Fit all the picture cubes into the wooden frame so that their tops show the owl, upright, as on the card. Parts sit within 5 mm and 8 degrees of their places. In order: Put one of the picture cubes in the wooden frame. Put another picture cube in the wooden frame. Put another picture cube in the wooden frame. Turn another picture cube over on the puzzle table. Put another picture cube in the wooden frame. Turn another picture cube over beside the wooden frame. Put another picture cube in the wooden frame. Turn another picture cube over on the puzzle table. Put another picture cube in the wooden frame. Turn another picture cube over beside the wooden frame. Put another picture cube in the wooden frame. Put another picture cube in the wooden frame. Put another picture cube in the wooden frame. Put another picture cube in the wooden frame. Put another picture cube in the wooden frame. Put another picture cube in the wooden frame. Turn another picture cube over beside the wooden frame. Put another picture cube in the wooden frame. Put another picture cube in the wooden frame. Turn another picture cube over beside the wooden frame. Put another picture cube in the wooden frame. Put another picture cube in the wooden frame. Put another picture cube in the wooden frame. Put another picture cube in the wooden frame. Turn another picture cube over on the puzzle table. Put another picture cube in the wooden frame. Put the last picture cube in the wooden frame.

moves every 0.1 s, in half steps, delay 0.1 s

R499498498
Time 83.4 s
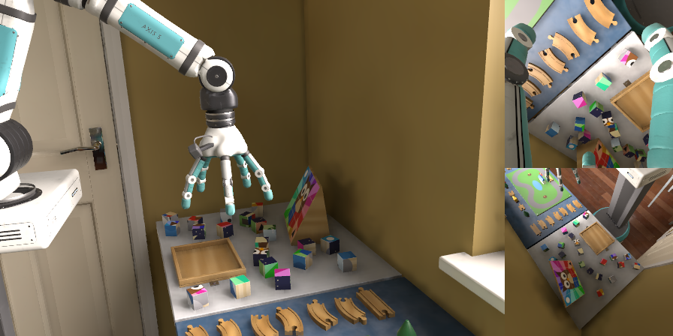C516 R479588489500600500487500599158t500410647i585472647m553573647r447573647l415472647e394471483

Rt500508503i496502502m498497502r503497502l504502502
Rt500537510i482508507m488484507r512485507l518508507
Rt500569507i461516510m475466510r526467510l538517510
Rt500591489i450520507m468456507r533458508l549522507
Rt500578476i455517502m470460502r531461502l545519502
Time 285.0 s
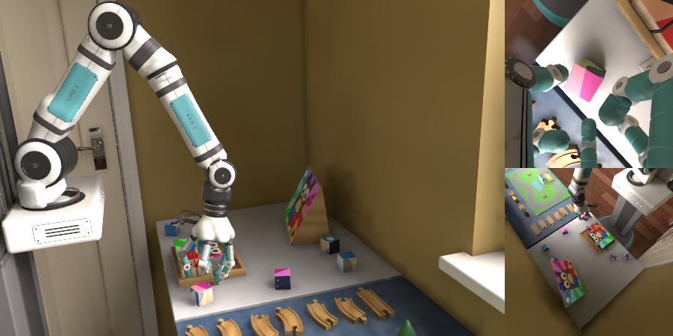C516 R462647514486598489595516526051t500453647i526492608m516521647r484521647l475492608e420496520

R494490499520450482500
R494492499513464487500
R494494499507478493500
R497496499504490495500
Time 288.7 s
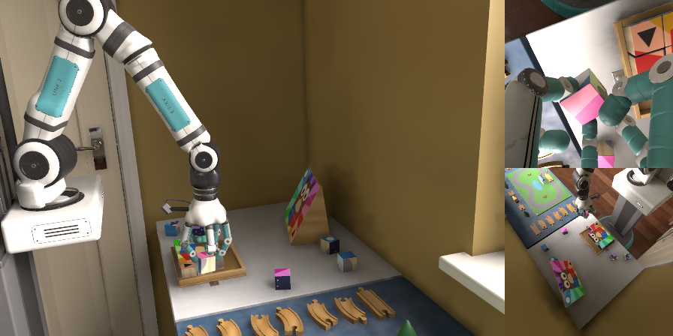C516 R464636525487599496587514548036t500469646i526492608m513520647r487520647l475492608e413491523

R548502614480540539500
R537512597485532531500
R522522562492518517500
R508518526497508507500
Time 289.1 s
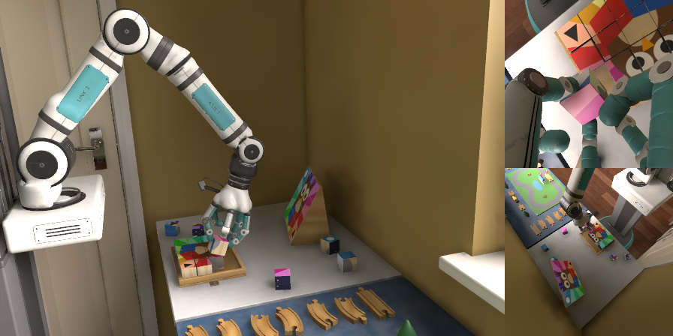C516 R471638544464593490589537525036t500469646i526492608m513520647r487520647l475492608e428503534

R502508506
hold
hold
hold
R499500498
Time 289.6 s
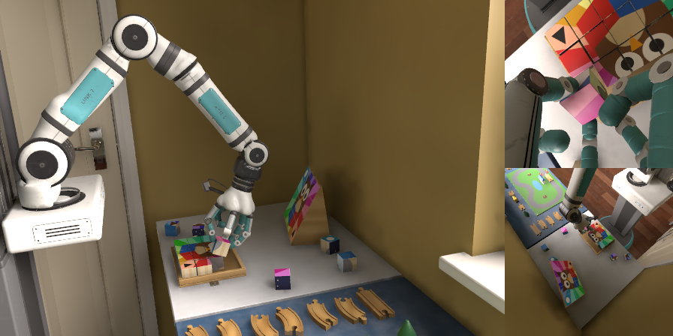C516 R471639545463592490589538524036t500469646i526492608m513520647r487520647l475492608e429504535

R499506496
R501516494501500497500
R501530494
R499538498
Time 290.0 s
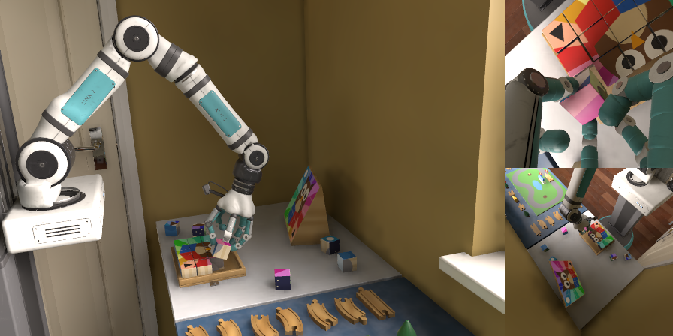C516 R472643545464593490590537524036t500469646i526492608m513520647r487520647l475492608e431506535

R498530501
R496516505
R496508508
R496508508
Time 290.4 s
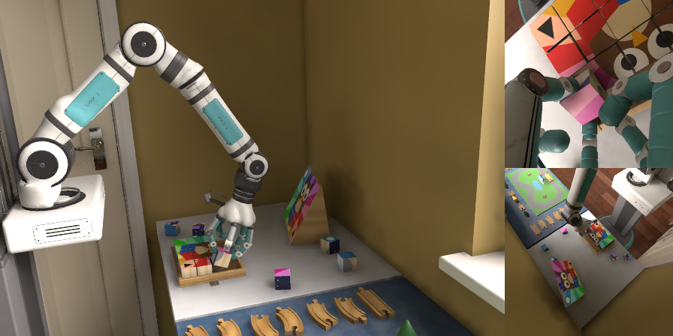C516 R471648546464593490590537524036t500469646i526492608m513520647r487520647l475492608e433508537

R498512504
R497518499
R496518498
R493514497
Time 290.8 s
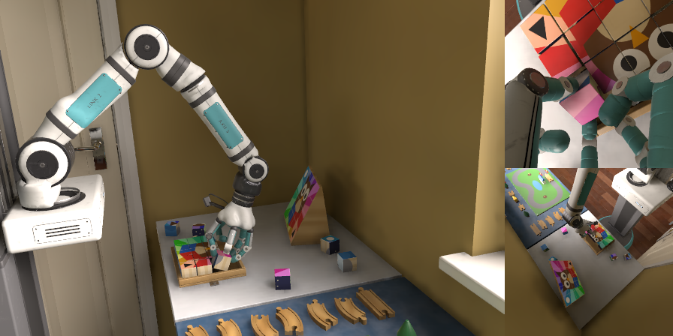C516 R471651546464593490590537524036t500469646i526492608m513520647r487520647l475492608e435510537

R493508497
R494504499
R497502499
R497500499
